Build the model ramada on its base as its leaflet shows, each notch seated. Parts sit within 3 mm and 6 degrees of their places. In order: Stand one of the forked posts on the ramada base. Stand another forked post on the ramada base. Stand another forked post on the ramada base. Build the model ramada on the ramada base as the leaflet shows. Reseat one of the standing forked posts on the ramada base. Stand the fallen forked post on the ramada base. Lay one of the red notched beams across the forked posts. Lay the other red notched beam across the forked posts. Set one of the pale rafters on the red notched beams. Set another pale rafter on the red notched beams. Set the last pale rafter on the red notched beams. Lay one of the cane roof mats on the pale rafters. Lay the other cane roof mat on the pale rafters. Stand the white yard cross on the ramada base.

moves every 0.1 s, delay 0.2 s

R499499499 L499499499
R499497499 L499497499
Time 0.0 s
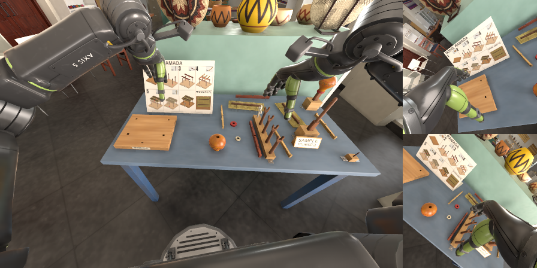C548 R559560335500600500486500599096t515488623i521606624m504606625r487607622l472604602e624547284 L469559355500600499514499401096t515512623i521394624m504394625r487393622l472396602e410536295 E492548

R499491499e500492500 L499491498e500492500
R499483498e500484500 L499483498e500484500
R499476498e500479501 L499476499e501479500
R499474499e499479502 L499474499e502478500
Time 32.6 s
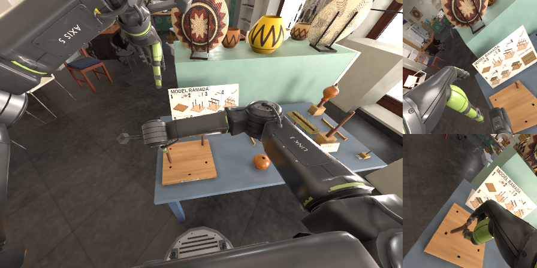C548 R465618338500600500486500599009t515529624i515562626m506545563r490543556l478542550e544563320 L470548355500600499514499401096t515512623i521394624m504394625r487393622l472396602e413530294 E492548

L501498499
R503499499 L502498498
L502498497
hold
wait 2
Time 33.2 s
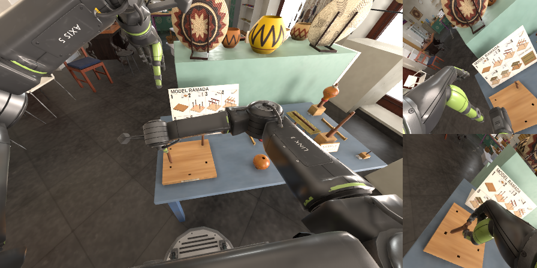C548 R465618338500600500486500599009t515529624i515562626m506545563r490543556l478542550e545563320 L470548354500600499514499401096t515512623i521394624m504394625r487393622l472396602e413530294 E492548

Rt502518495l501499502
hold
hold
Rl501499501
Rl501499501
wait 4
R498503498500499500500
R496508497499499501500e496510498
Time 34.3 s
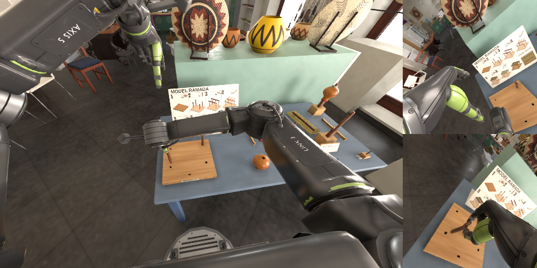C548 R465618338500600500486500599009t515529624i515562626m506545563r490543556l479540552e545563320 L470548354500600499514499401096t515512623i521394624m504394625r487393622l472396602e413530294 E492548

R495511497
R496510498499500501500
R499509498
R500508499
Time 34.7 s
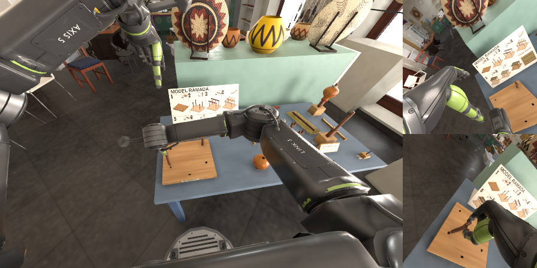C548 R464621337499600499485501599009t515529624i515562626m506545563r490543556l479540552e544566320 L470548354500600499514499401096t515512623i521394624m504394625r487393622l472396602e413530294 E492548

R501505499
R501503499
hold
hold
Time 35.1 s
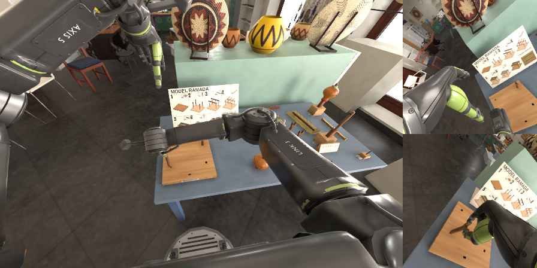C548 R463625337499600498485502599009t515529624i515562626m506545563r490543556l479540552e543568319 L470548354500600499514499401096t515512623i521394624m504394625r487393622l472396602e413530294 E492548

hold
R501500498
R501502498
R501503498
R501503499
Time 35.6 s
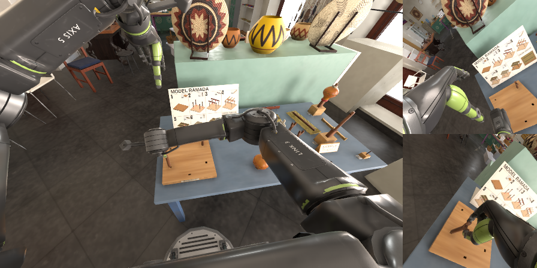C548 R463626337499600498485502599009t515529624i515562626m506545563r490543556l479540552e543568319 L470548354500600499514499401096t515512623i521394624m504394625r487393622l472396602e413530294 E492548

R501503500
R501502500
hold
hold
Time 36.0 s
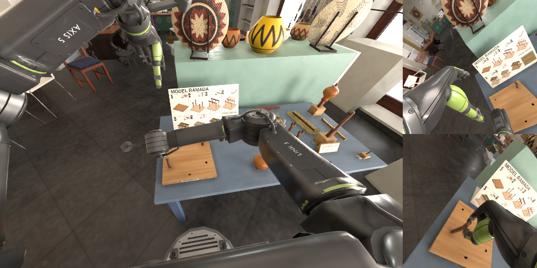C548 R463627337499600498485502599009t515529624i515562626m506545563r490543556l479540552e543569319 L470548354500600499514499401096t515512623i521394624m504394625r487393622l472396602e413530294 E492548

hold
R501499499
R501496499
R502490500
R503484502
R504482503
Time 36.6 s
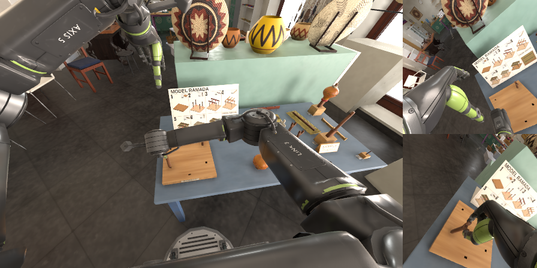C548 R463627337499600498485502599009t515529624i515562626m506545563r490543556l479540552e543569319 L470548354500600499514499401096t515512623i521394624m504394625r487393622l472396602e413530294 E492548

R504483503
R504487502
R503492500
R501495500
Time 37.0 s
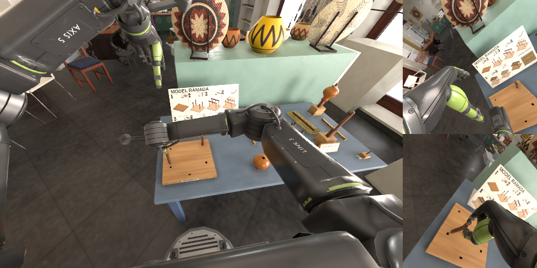C548 R464620339499600498485502599009t515529624i515562626m506545563r490543556l479540552e544565320 L470548354500600499514499401096t515512623i521394624m504394625r487393622l472396602e413530294 E492548

hold
hold
hold
hold
hold
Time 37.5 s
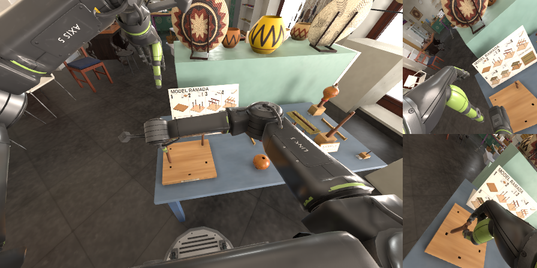C548 R465618339499600498485502599009t515529624i515562626m506545563r490543556l479540552e545564320 L470548354500600499514499401096t515512623i521394624m504394625r487393622l472396602e413530294 E492548

hold
R499503496
R498507494
R497509494500500499500
R498510495
R499509496
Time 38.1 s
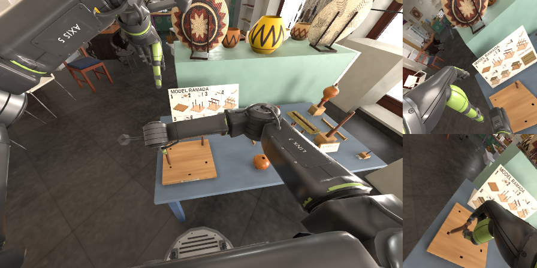C548 R464620338499600498485502599009t515529624i515562626m506545563r490543556l479540552e544565320 L470548354500600499514499401096t515512623i521394624m504394625r487393622l472396602e413530294 E492548

R500507498
R501505499
R501503500
R501501500
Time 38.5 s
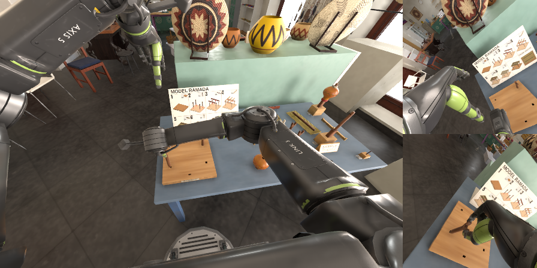C548 R463624337500600498485502599009t515529624i515562626m506545563r490543556l479540552e543567320 L470548354500600499514499401096t515512623i521394624m504394625r487393622l472396602e413530294 E492548

R501500499
hold
hold
R501500499
R502502500
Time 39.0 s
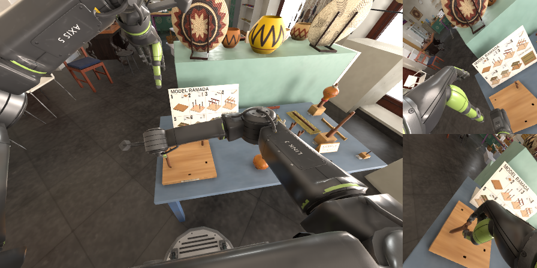C548 R463626337500600498485502599009t515529624i515562626m506545563r490543556l479540552e543568319 L470548354500600499514499401096t515512623i521394624m504394625r487393622l472396602e413530294 E492548

R501503500
R501503499
R501502498
R501502499
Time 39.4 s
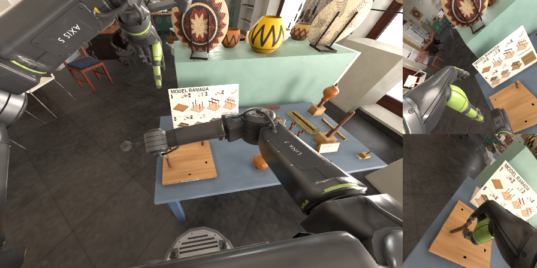C548 R463627337500600498485502599009t515529624i515562626m506545563r490543556l479540552e543568319 L470548354500600499514499401096t515512623i521394624m504394625r487393622l472396602e413530294 E492548

hold
hold
hold
R501499499
R501496499
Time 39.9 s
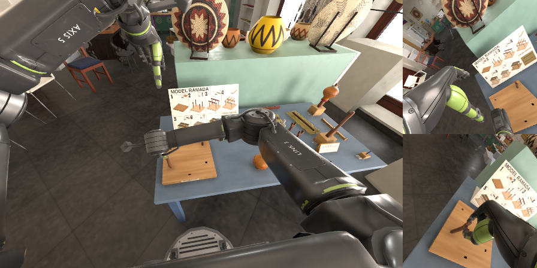C548 R463627337500600498485502599009t515529624i515562626m506545563r490543556l479540552e543569319 L470548354500600499514499401096t515512623i521394624m504394625r487393622l472396602e413530294 E492548

R502490500
R503484502
R504482502501500500500e505493502
R504482503e503496501
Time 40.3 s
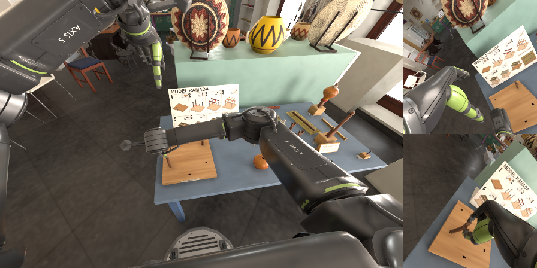C548 R463625337500600498485502599009t515529624i515562626m506545563r490543556l479540552e543567319 L470548354500600499514499401096t515512623i521394624m504394625r487393622l472396602e413530294 E492548

R503487502e503496501
R502492501
hold
R501497499
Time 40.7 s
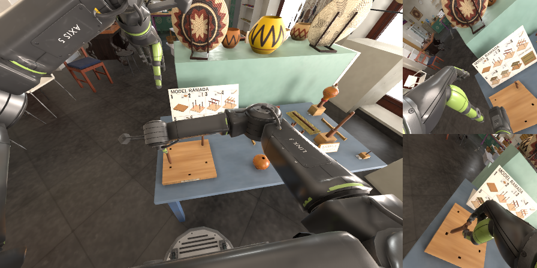C548 R464619339500600499485501599009t515529624i515562626m506545563r490543556l479540552e544565320 L470548354500600499514499401096t515512623i521394624m504394625r487393622l472396602e413530294 E492548

hold
hold
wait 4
R499504498
R498508496499499501500
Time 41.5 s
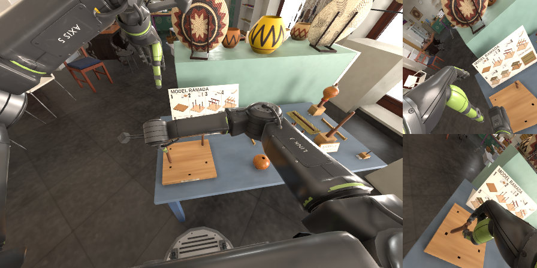C548 R465618339500600499485501599009t515529624i515562626m506545563r490543556l479540552e545564320 L470548354500600499514499401096t515512623i521394624m504394625r487393622l472396602e413530294 E492548

R498509495
R499509496
R499509497
R500507499
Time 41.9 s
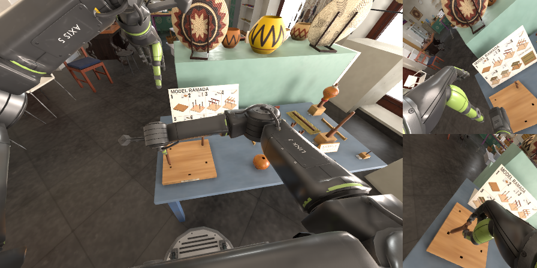C548 R464621338499600498484502599009t515529624i515562626m506545563r490543556l479540552e544566320 L470548354500600499514499401096t515512623i521394624m504394625r487393622l472396602e413530294 E492548

R501505499
R501503499
R501501499
hold
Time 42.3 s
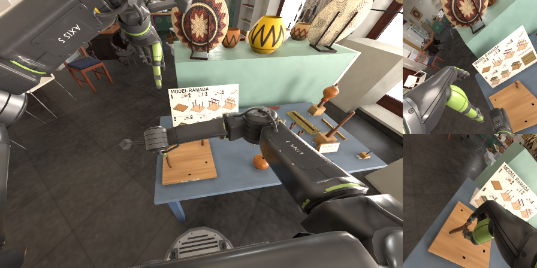C548 R463625337499600498484502599009t515529624i515562626m506545563r490543556l479540552e543568320 L470548354500600499514499401096t515512623i521394624m504394625r487393622l472396602e413530294 E492548

hold
R501501499
R500502499
R500503499
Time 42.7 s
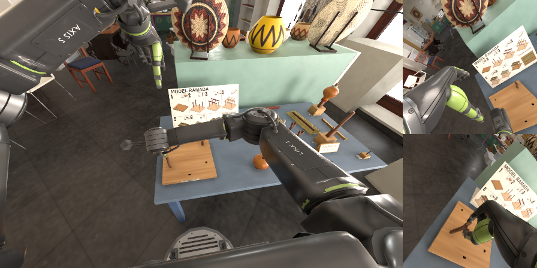C548 R463626337499600498484502599009t515529624i515562626m506545563r490543556l479540552e543568319 L470548354500600499514499401096t515512623i521394624m504394625r487393622l472396602e413530294 E492548

R501503499
R501502499
R501501499
hold
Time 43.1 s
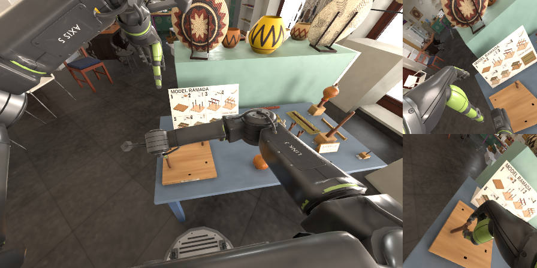C548 R463627337499600498484502599009t515529624i515562626m506545563r490543556l479540552e543569319 L470548354500600499514499401096t515512623i521394624m504394625r487393622l472396602e413530294 E492548

hold
hold
R501505499
R501509499
R501508499
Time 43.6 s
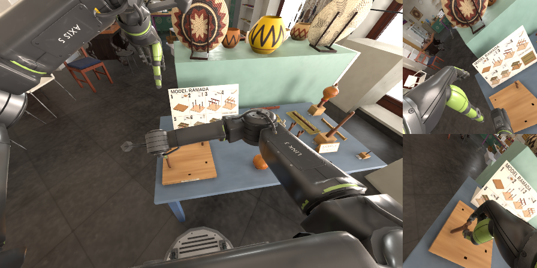C548 R463628337499600498484502599009t515529624i515562626m506545563r490543556l479540552e543569319 L470548354500600499514499401096t515512623i521394624m504394625r487393622l472396602e413530294 E492548

R501504499
Rl500499501
R500500499
hold
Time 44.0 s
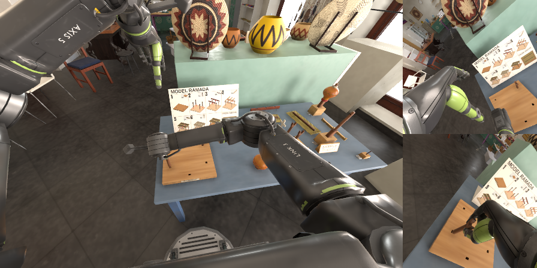C548 R463631337499600498484502599002t516534624i516557624m506545563r490543556l479540552e543571319 L470548354500600499514499401096t515512623i521394624m504394625r487393622l472396602e413530294 E492548

R501499499l501499501
Rt501510497i502490497
R501498499t500503499i500497499l500500501
Rt500499500i500501500l500501499
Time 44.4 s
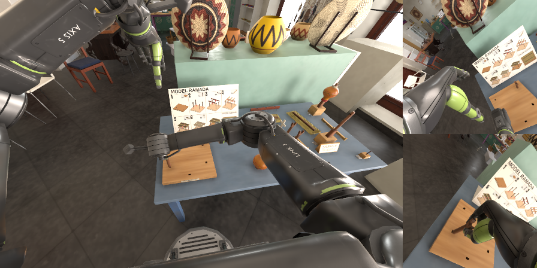C548 R463631337499600498484502599002t516534624i516557624m506545563r490543556l479538554e543571319 L470548354500600499514499401096t515512623i521394624m504394625r487393622l472396602e413530294 E492548

R501498499t500497500i499503500
R501498499t500495500i499505500
Rt500486500i499515500m500498503r500498503l500500503
R501497499t500488500m500497505r500499503
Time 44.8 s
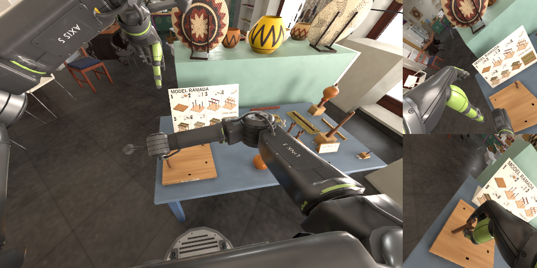C548 R463631337499600498484502599006t515531624i516560625m506545563r490543556l478539553e543571319 L470548354500600499514499401096t515512623i521394624m504394625r487393622l472396602e413530294 E492548

R501490499t500493500m500500506r500498507l501499503
R503483500m500500506r500499503l501500502
R513479502500502500500t500500501m500501506l501500502
R525478504500505500500r500499503
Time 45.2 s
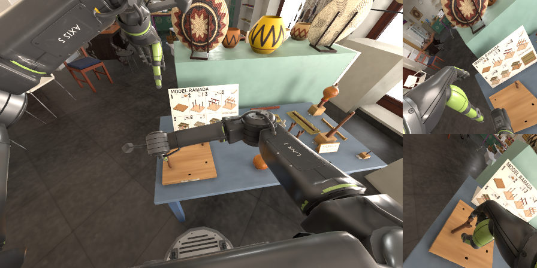C548 R463628337499600498484502599024t515520624i515574625m506543569r490541561l478538556e543570319 L470548354500600499514499401096t515512623i521394624m504394625r487393622l472396602e413530294 E492548

R538483507500509500500r500498503l500500502
R548489510500512500500m500500501r500499503e537498502
R553495510500514500500r500500502e541503499
R553498509500514500500l501501501
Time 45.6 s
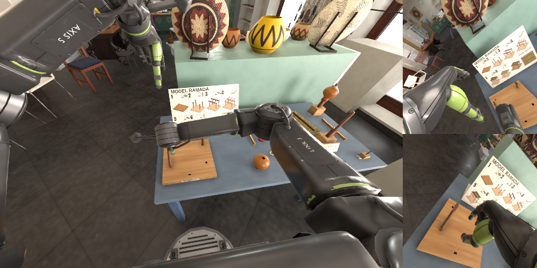C548 R476620340498600498494502600024t515520625i515574625m506543573r490540564l478538558e552565321 L470548354500600499514499401096t515512623i521394624m504394625r487393622l472396602e413530294 E492548

R553498510500514500500
R553498510500514499500
R552498510500514499500
R552499510500514499500
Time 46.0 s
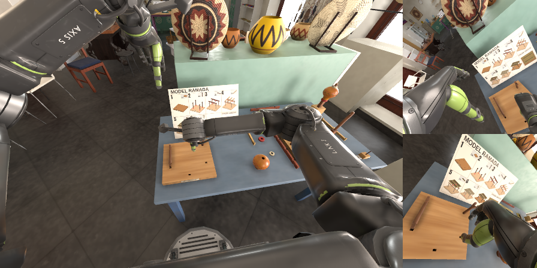C548 R499620345498600499516502599024t515520625i515574625m506543574r490540566l479539559e570566320 L470548354500600499514499401096t515512623i521394624m504394625r487393622l472396602e413530294 E492548

R552499510499514499500
R552499510499513499500
R552499510500514500500
R551499510501514500500
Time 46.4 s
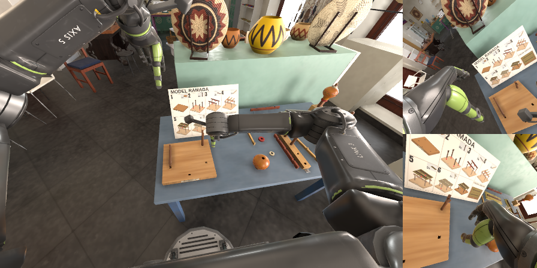C548 R519620349498600498534502594024t515520625i515574625m506543574r490540566l479539560e586564315 L470548354500600499514499401096t515512623i521394624m504394625r487393622l472396602e412530294 E492548

R551499510500514499500
R552499510500514499500
R551498510500513499500
R551498510500513499500
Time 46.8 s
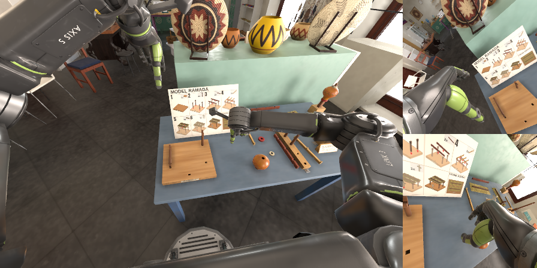C548 R542620353498600499553502585024t515520625i515574625m506543574r490540566l479539560e601563307 L470548354500600499514499401096t515512623i521394624m504394625r487393622l472396602e412530294 E492548

R551498510500514500500
R551499510500514500500
R551499510500514499500
R551499509500514499500
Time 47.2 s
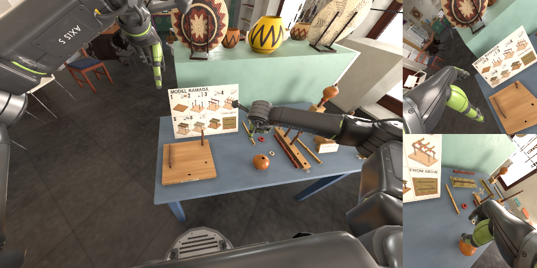C548 R565620358498600499570502572024t515520625i515574625m506543574r490540566l479539560e612561298 L470548354500600499514499401096t515512623i521394624m504394625r487393622l472396602e412530294 E492548

R551498509501514499500
R551498510501514499500
R551498510500513499500
R551498510500514500500
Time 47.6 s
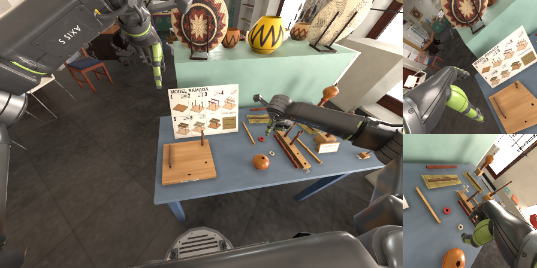C548 R592619364499600500585501553024t515520625i515574625m506543574r490540566l479539560e618560292 L470548354500600499514499401096t515512623i521394624m504394625r487393622l472396602e412530294 E492548

R550498510500514500500
R551499510500514499500
R550498510501513499500
R549498509501513499500
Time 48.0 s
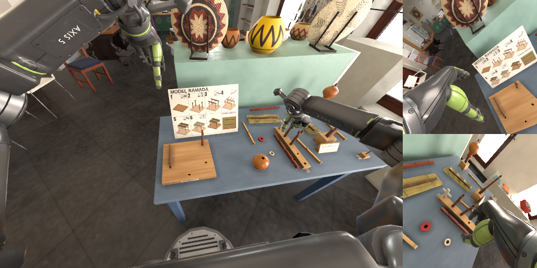C548 R615619368498600499594502534024t515520625i515574625m506543574r490540566l479539560e619560289 L470548354500600499514499401096t515512623i521394624m504394625r487393622l472396602e412530294 E492548

R540498507500511499500
R530498505500508499500
R518498504
R509498502
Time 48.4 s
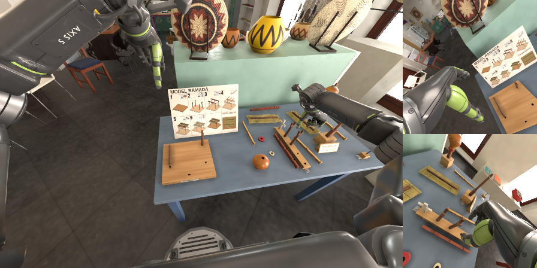C548 R635619372499600499599501516024t515520625i515574625m506543574r490540566l479539560e617560292 L469548354500600499514499401096t515512623i521394624m504394625r487393622l472396602e412530294 E492548

hold
hold
hold
hold
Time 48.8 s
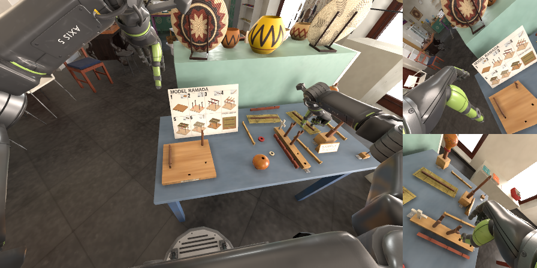C548 R639619373499600499599501515024t515520625i515574625m506543574r490540566l479539560e616560293 L469548354500600499514499401096t515512623i521394624m504394625r487393622l472396602e412530294 E492548

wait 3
R498498498
hold
R498498498
hold
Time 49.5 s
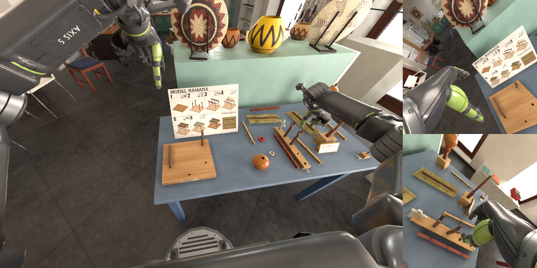C548 R638619373499600500599501515024t515520625i515574625m506543574r490540566l479539560e616560293 L469548354500600499514499401096t515512623i521394624m504394625r487393622l472396602e412530294 E492548

hold
R498509500500500499500t500501500i500501501
R496519500t500506499i500496500
R496523500500500499500t500501499i500498500 L499499499
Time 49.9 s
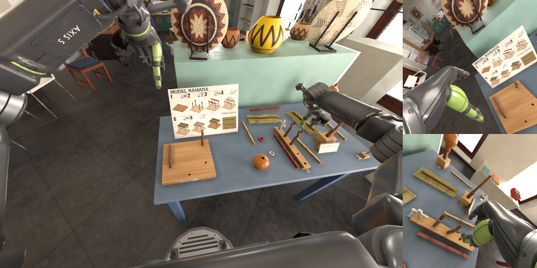C548 R638619373499600500599501515024t515520625i515574625m506543574r490540566l479539560e616560293 L469548354500600499514499401096t515512623i521394624m504394625r487393622l472396602e412530294 E492548

R499521499t500499500
R499514499
R499507499
hold
